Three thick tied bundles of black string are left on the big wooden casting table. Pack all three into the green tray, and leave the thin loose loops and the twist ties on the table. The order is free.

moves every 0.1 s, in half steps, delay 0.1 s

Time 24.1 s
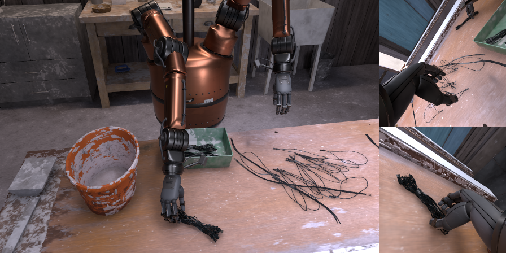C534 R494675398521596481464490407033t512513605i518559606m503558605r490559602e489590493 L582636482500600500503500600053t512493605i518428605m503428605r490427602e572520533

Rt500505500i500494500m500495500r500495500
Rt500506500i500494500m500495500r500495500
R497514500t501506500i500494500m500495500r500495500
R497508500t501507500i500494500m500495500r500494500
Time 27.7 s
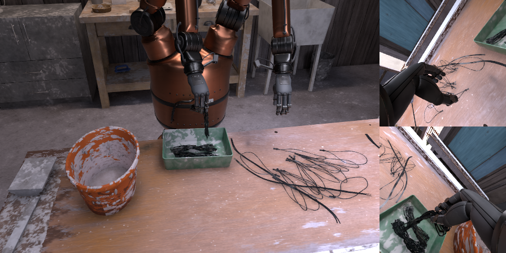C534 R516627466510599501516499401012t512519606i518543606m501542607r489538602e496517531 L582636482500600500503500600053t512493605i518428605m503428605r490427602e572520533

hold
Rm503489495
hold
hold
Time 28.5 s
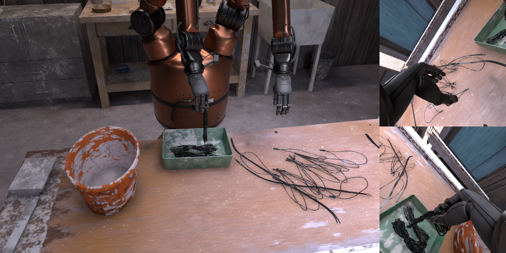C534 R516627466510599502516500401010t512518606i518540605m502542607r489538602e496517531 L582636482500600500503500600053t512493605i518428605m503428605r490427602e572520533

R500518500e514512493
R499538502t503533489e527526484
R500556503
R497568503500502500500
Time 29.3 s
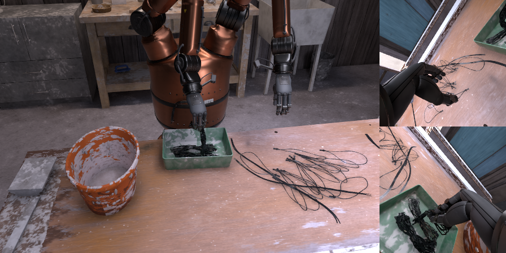C534 R513649467510599501514500401008t513519606i517537604m502543607r489538602e507534520 L582636482500600500503500600053t512493605i518428605m503428605r490427602e572520533

R458560506
R459554505e500548463
R465544504e501542472
R473534503
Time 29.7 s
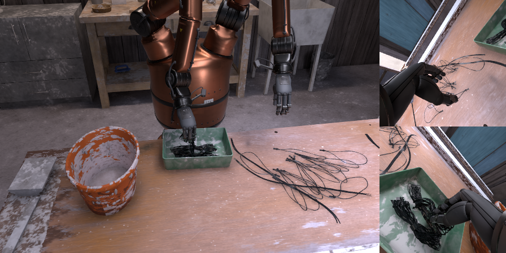C534 R504661468510599501514500401008t513519606i517537603m502543607r489538602e507545511 L582636482500600500503500600053t512493605i518428605m503428605r490427602e572520533

R479528503
R482524503
R489514501
hold
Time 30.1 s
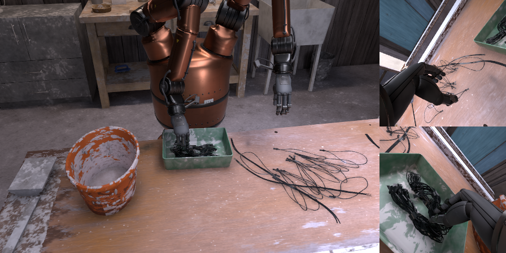C534 R500667469510599501514499401008t513519606i517537603m502543607r489538602e506550508 L582636482500600500503500600053t512493605i518428605m503428605r490427602e572520533

hold
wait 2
Ri499491496m502490495
Rt501521494i500502500m501500498r499509502
Rt500500499i501523504m500519500r498522503
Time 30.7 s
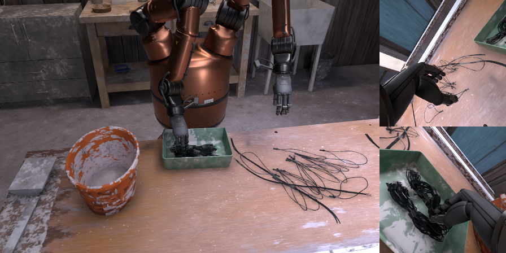C534 R500668468510599501514499401009t513520606i517538604m504544607r489540603e506550508 L582636482500600500503500600053t512493605i518428605m503428605r490427602e572520533

Rt499484498i501537502m499527499r500533501
Rt499478498i500531500m500529497r500528499
Rt499482499i500521498m500518498r502517498
Rr501509498
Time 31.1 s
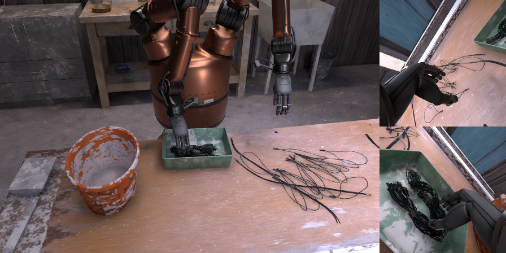C534 R500668468510599501514499401057t513504604i518573606m503574605r489573603e506550508 L582636482500600500503500600053t512493605i518428605m503428605r490427602e572520533

hold
R499498502i500501500
R499486502
R500470500
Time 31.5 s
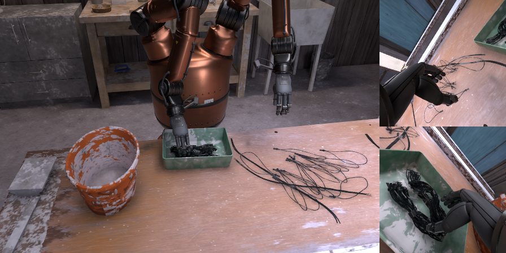C534 R500666469510599501514499401062t512502604i518577605m503576605r489577602e505548508 L582636482500600500503500600053t512493605i518428605m503428605r490427602e572520533

R497456500
R494444500
R490430499
R482420500
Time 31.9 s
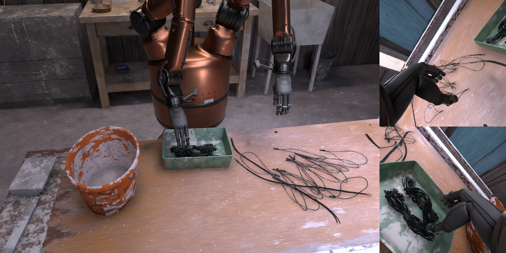C534 R498654468510599501514499401062t512502604i518576605m503576605r489577602e500537513 L582636482500600500503500600053t512493605i518428605m503428605r490427602e572520533

R476420498e453428536
R476424498
R477440499502502501500
R483460498
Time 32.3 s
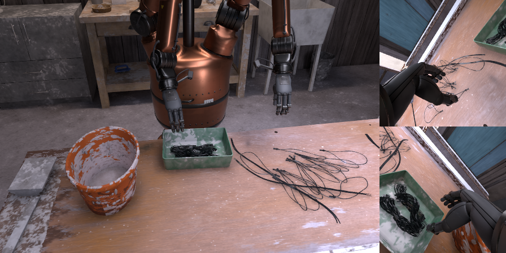C534 R493638468510599501514499401062t512502604i518576605m503576605r489577602e490523520 L582636482500600500503500600053t512493605i518428605m503428605r490427602e572520533

R490480499
hold
hold
hold
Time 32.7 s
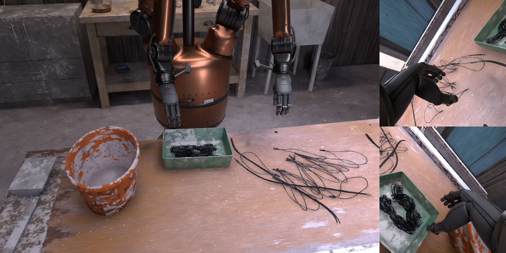C534 R492636468510599501513500401062t512502604i518576605m503576605r489577602e487521522 L582636482500600500503500600053t512493605i518428605m503428605r490427602e572520533

R500498500
hold
hold
hold
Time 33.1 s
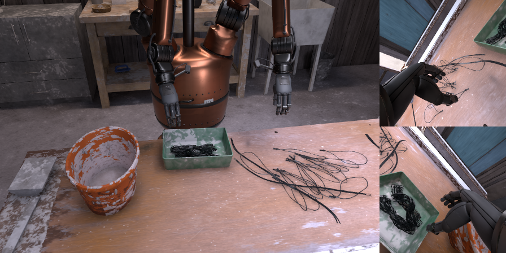C534 R492636468510599501513500401062t512502604i518576605m503576605r489577602e487520522 L582636482500600500503500600053t512493605i518428605m503428605r490427602e572520533

hold
hold
hold
hold
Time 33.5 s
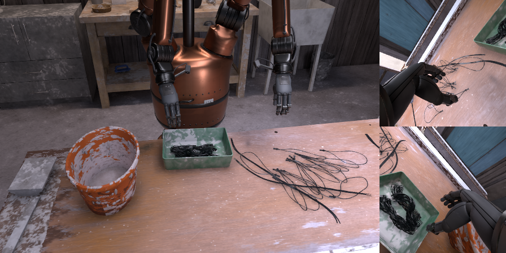C534 R492636468510599501513500401062t512502604i518576605m503576605r489577602e487520522 L582636482500600500503500600053t512493605i518428605m503428605r490427602e572520533

done
